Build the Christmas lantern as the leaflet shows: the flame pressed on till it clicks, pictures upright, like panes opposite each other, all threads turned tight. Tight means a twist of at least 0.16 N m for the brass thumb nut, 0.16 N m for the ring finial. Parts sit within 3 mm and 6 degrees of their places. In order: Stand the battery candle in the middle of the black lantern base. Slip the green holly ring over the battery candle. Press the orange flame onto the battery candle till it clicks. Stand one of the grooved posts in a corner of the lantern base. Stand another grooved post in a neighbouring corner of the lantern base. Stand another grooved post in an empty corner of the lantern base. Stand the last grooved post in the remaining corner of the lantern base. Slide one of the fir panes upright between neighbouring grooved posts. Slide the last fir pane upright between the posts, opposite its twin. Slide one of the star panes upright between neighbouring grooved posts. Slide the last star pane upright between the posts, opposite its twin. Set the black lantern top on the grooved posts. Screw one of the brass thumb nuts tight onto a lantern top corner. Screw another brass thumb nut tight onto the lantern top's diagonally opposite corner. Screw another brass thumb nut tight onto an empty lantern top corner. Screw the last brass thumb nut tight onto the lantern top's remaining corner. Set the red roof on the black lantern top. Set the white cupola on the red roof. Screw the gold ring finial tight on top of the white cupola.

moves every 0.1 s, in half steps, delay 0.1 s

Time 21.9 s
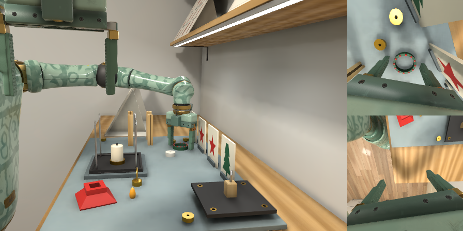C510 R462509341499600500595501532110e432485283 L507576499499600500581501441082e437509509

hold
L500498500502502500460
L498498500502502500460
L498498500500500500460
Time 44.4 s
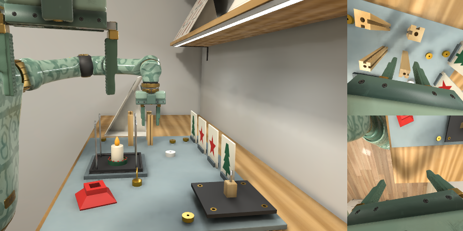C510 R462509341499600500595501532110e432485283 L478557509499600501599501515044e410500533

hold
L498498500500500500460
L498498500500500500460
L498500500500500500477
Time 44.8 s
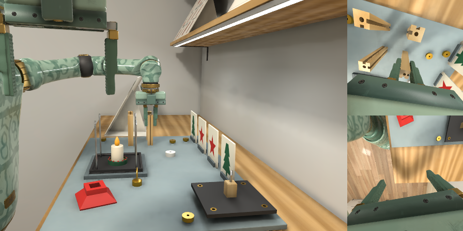C510 R462509341499600500595501532110e432485283 L478557509499600500599500515019e410500533

hold
hold
hold
L500486500
L500472500
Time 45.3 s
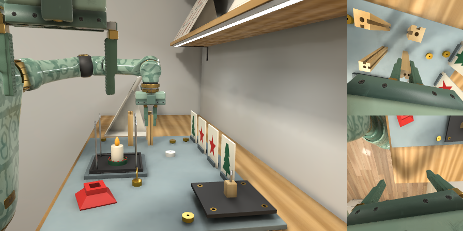C510 R462509341499600500595501532110e432485283 L478557509499600501599501515019e410500533

L498456498
L497444495
L488432484
L478426470
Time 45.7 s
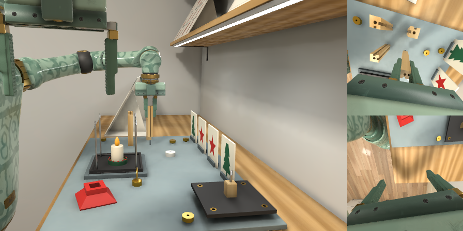C510 R462509341499600500595501532110e432485283 L478547508500600500599500516019e410497532

L470422459
L463424448
L457432439
L451440434
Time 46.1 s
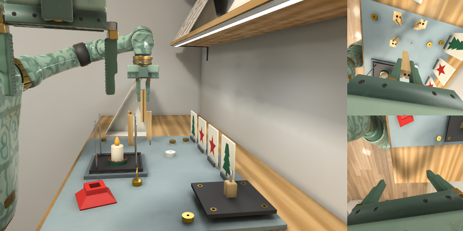C510 R462509341499600500595501532110e432485283 L471531499500600501599500516019e408489531

L448446429
L447452425
L445458425
L445464423
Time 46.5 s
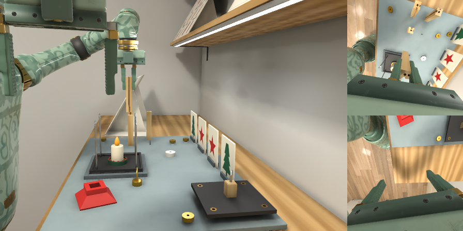C510 R462509341499600500595501532110e432485283 L460519483500600501599500516019e407483529

L443470423
L443476425
L447490435
L455504449
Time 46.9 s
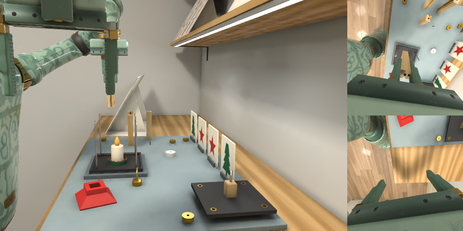C510 R462509341499600500595501532110e432485283 L450514469500600501599500516019e410479526

L469512467
L483512481
L491506493
L496502497
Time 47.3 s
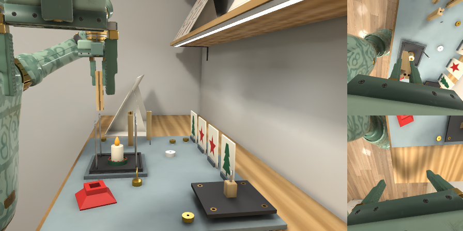C510 R462509341499600500595501532110e432485283 L443515461500600500599500516019e413480524

hold
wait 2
L498502500
L498506502
L498508502
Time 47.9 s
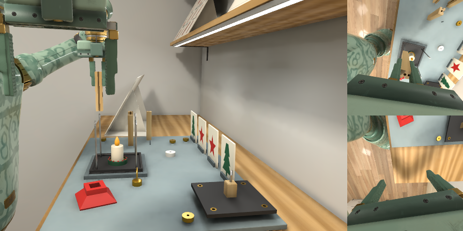C510 R462509341499600500595501532110e432485283 L443516461500600500599500516019e414480524

L498510500
L500510500
L500510500
L498508500498500500500
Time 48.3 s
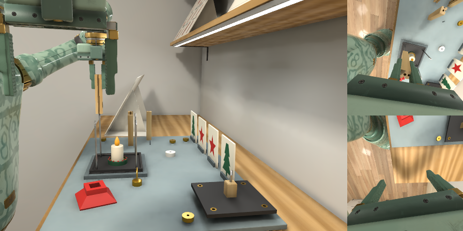C510 R462509341499600500595501532110e432485283 L443518461500600500599500516019e414481524

L498504500
hold
hold
L500514500
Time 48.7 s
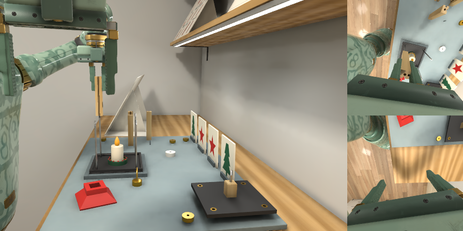C510 R462509341499600500595501532110e432485283 L442519461500600499599500516019e414482525

L500528500
L498522500
L498508500
hold
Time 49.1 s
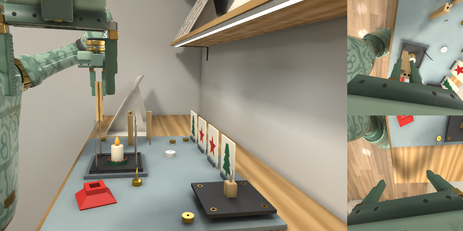C510 R462509341499600500595501532110e432485283 L442523461500600499599501516019e414484526

hold
L500514500
L500532500
L498552502
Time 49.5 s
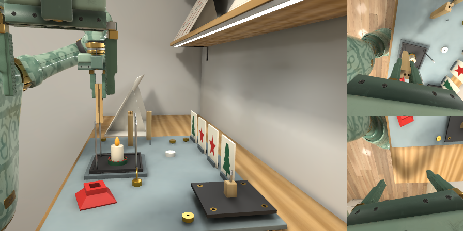C510 R462509341499600500595501532110e432485283 L442525461500600499599500516019e414485526

L498566500
L498574500
L500574500
L500570500
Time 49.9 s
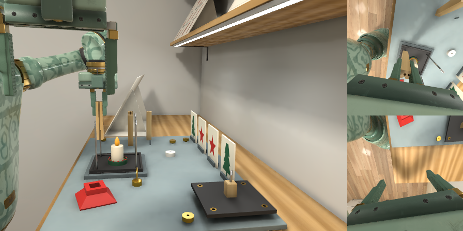C510 R462509341499600500595501532110e432485283 L442541461499600499599501515019e416493527

L498562500
L498546500
L500528500
L498512500
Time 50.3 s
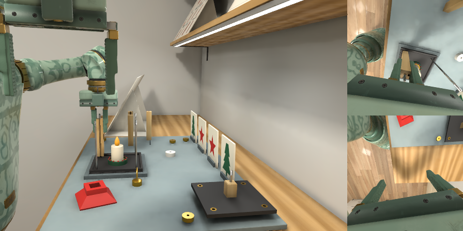C510 R462509341499600500595501532110e432485283 L442553461499600499599501515019e416500529

L498502500
hold
hold
L500500500500500500511
hold
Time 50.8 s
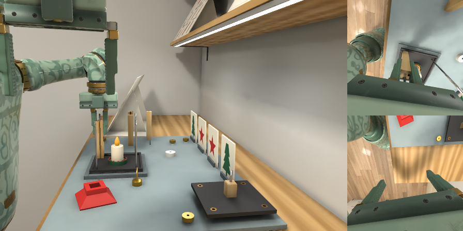C510 R462509341499600500595501532110e432485283 L442554461500600499599501515019e416501529

hold
hold
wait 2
L498486500
L498470500
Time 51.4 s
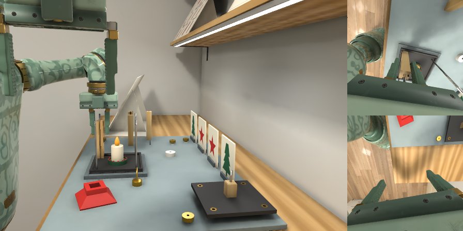C510 R462509341499600500595501532110e432485283 L442553461499600499599501515030e416501529

L500450500
L500438502
L501438506
L504446515
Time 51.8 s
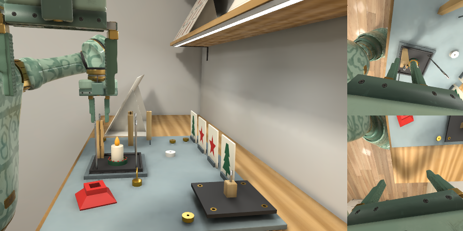C510 R462509341499600500595501532110e432485283 L442542461500600499599500515030e416496528

L510448538
L517452563
L526466583
L531486590502502500513
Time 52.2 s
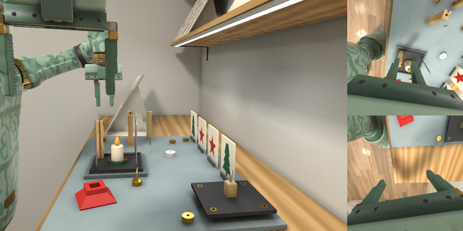C510 R462509341499600500595501532110e432485283 L445533469500600499599500516030e409491531

L535508590
L537524589502500500500
L535538586
L534544580
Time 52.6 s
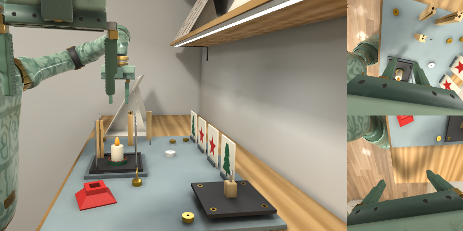C510 R462509341499600500595501532110e432485283 L453534490499600499599501515043e400493536

L528540569
L522534556
L514526539
L509514524
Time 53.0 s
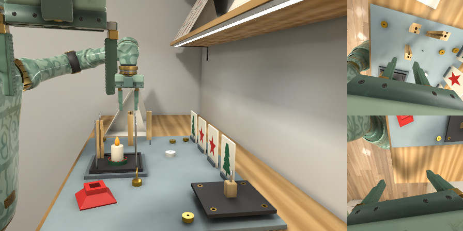C510 R462509341499600500595501532110e432485283 L459542504499600499599501515043e396497538

L504506511
hold
hold
hold
L500514500
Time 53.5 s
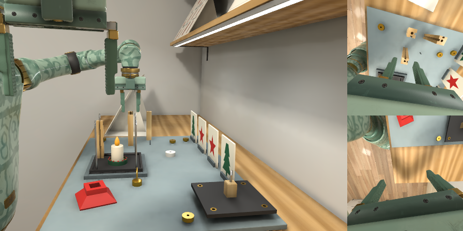C510 R462509341499600500595501532110e432485283 L460543506499600500599501515043e396498538

L500532500
L500550502
L500556502
L498546500
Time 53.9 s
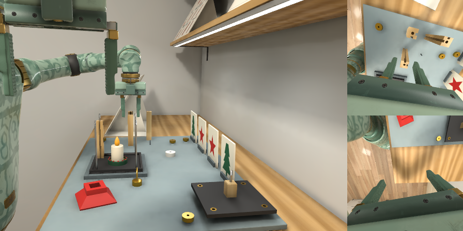C510 R462509341499600500595501532110e432485283 L460550506499600500599501515043e395500539

L498528500
L500512500
L500504500500498500500
hold
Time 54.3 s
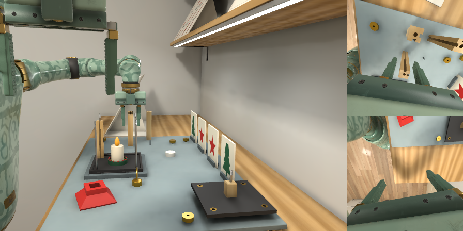C510 R462509341499600500595501532110e432485283 L460557506499600500599501515043e395503539

L498498500500500500460
L498498500500500500460
L498498500500500500471
hold
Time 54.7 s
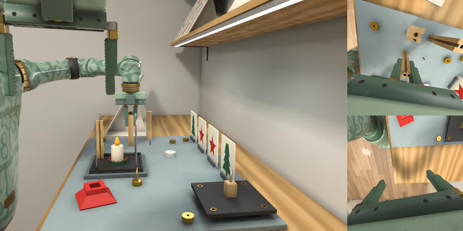C510 R462509341499600500595501532110e432485283 L459557506499600500599501515019e395503539

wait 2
L500486500
L500470500
L500458498
L499450494
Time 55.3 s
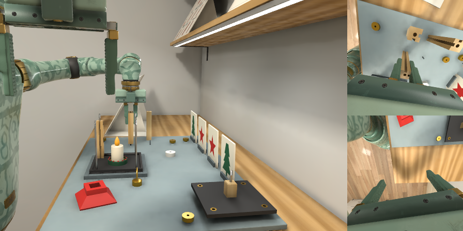C510 R462509341499600500595501532110e432485283 L460554506499600500599501516019e395502539

L495442481
L489434464
L486430443e518462487
L485430429500500500500
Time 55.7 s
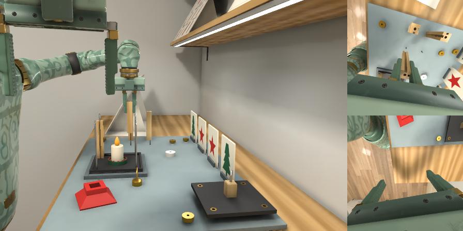C510 R462509341499600500595501532110e432485283 L459542502499600500599501515019e397498538

L482434420
L480440418
L479444414
L479448412
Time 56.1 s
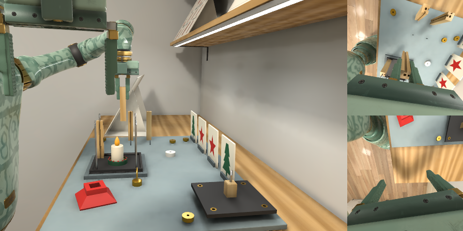C510 R462509341499600500595501532110e432485283 L455528486500600501599500516019e403489533

L480452408
L482458406
L482464404
L482472402
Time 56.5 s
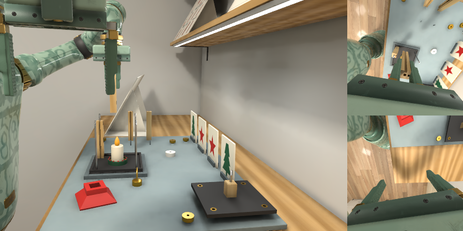C510 R462509341499600500595501532110e432485283 L451517466500600501599500516019e414481525

L483482400
L485492401
L489504413
L492512430
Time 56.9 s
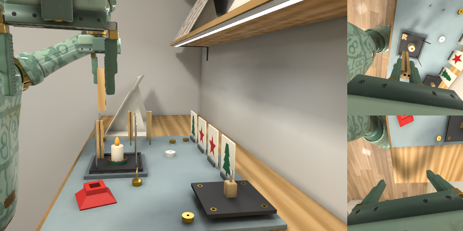C510 R462509341499600500595501532110e432485283 L448513445500600501599500516019e426476511

L495512451
L498510471
L500506488
hold
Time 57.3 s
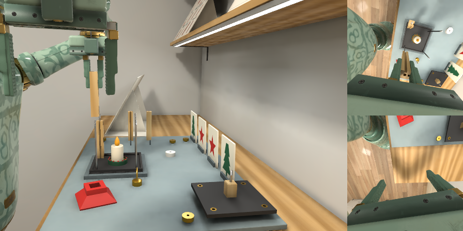C510 R462509341499600500595501532110e432485283 L447515434500600500599500516019e432477503

L498498500
hold
hold
L500500500
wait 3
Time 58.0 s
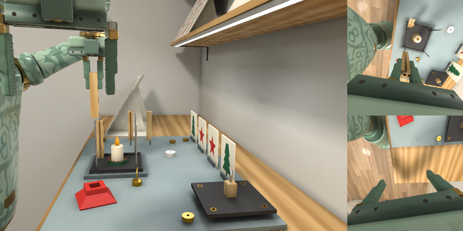C510 R462509341499600500595501532110e432485283 L447515433500600500599500516019e433477502

L498504502
L497508504
L499510504
L500510502500502500500
L498510500
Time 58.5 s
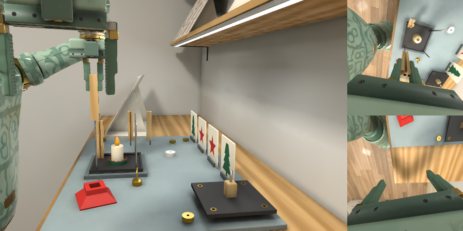C510 R462509341499600500595501532110e432485283 L447517434500600500599500516019e433478503

L498510500
L498506500
L498502500
hold
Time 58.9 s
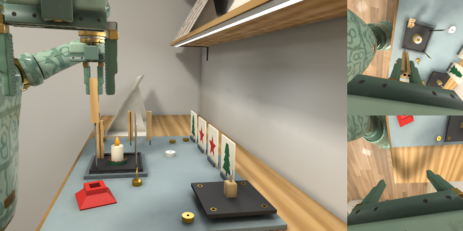C510 R462509341499600500595501532110e432485283 L447519434500600500599500515019e433479503

hold
L500516500
L500528500
L500522500
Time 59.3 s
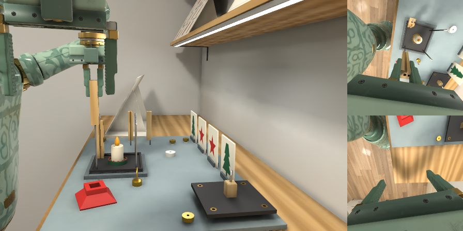C510 R462509341499600500595501532110e432485283 L446522434499600500599501515019e434480503

hold
hold
hold
L498514500
L498532500
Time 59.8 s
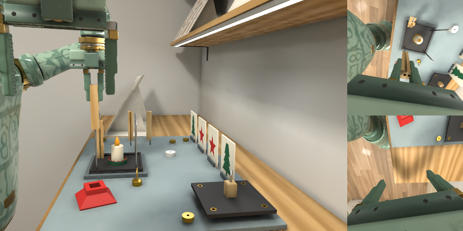C510 R462509341499600500595501532110e432485283 L447523434500600500599500515019e434482504

L500552500
L500568500
L498576502
L498574502
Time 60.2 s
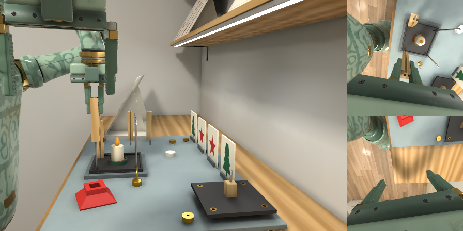C510 R462509341499600500595501532110e432485283 L446534434499600500599501515019e436488504

L498568500
L498562500
L500546500
L500528500
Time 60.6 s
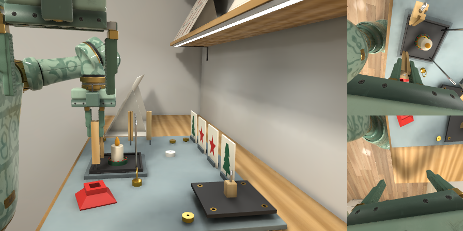C510 R462509341499600500595501532110e432485283 L446550434499600500599501515019e438498505

L498512500
L498502500
hold
hold
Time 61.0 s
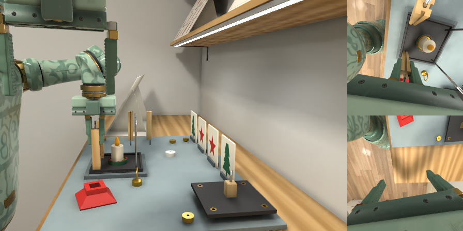C510 R462509341499600500595501532110e432485283 L446554434500600500599500515019e438500506

L500500500500500500511
hold
hold
hold
L498498500
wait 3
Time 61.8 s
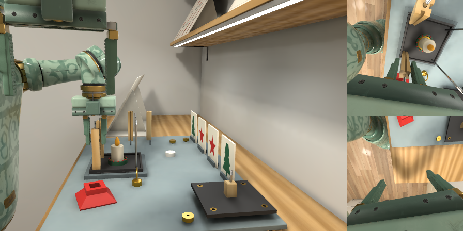C510 R462509341499600500595501532110e432485283 L446554434500600500599500515030e438500506

L500484500
L500466500
L498446500
L497434504500498500500
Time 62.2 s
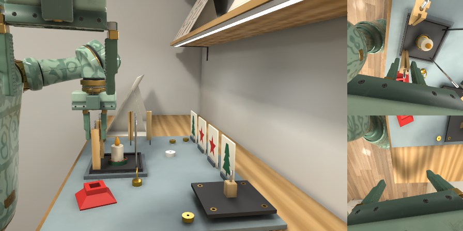C510 R462509341499600500595501532110e432485283 L446549434500600500599500515030e438498506

L498434514500494500500
L499442530500486500500
L499444561500472500500
L500446591500460500500
